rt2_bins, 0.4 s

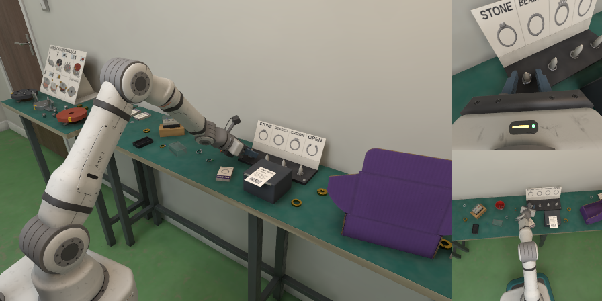R 744 -192 834, 66 -47 -58, -58 -81 0, 38. Base. Camera -222 -592 1442, 77 41 -50, 45 -89 -3

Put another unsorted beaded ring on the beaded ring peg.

0 118 139 151 128 128 128 168 128 128 128
